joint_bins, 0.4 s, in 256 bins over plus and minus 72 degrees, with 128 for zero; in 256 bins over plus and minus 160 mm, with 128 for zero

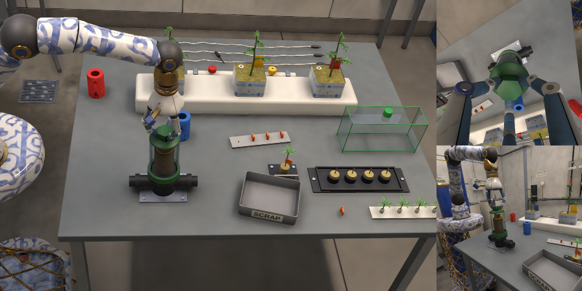R joints 27 31 26 80 -14 72 -116, 566 -83 240, 0 0 -100, -45 89 0, 34, tips 0 -24 145, 22 13 146, -22 13 146. Torso joints 588. Base. Camera 401 -1164 1326, 20 67 -72, 98 -19 9

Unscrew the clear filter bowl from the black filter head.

128 128 128 128 128 128 128 68 128 103 141 158 146 149 98 143 149 128 128 128 128
